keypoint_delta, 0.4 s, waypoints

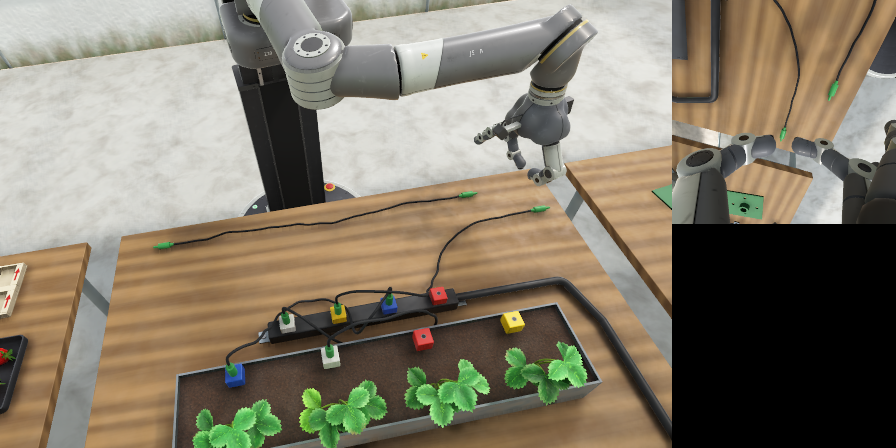R 364 647 651, 8 100 -5, -37 8 93, 18, tips 0 -22 158, 30 125 156, 0 20 160, -30 124 158. Base. Camera 1621, -4 78 63, 100 5 0

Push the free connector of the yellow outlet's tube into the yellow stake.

R546553503535497531548488535t500500500i500500500m500500501r500501499 B500500500
